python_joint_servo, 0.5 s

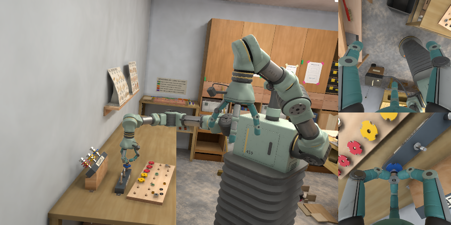R joints 50 78 -48 79 -134 111 173, 408 -616 88, 0 0 -100, 85 -52 0, 17, tips 0 -18 131, 15 7 132, -14 7 131. L joints 132 -1 -129 24 -103 153 -134, 563 113 504, 0 0 -100, 0 -100 0, 142, tips 0 82 147, 71 -41 147, -71 -41 147. Torso joints 409. Base. Camera 1254 514 711, -69 -69 -22, -72 69 10
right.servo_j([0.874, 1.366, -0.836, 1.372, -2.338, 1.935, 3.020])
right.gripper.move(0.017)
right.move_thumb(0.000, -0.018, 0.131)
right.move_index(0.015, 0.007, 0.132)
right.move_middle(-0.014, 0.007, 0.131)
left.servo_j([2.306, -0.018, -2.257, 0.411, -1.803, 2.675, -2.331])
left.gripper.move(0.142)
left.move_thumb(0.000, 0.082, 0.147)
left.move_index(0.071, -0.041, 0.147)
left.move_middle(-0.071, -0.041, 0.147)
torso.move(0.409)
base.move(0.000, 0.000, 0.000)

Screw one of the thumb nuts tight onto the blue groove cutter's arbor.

right.servo_j([0.868, 1.367, -0.827, 1.374, -2.343, 1.942, 3.019])
right.gripper.move(0.020)
right.move_thumb(0.000, -0.020, 0.131)
right.move_index(0.016, 0.008, 0.132)
right.move_middle(-0.017, 0.009, 0.132)
left.servo_j([2.307, -0.017, -2.255, 0.414, -1.802, 2.674, -2.327])
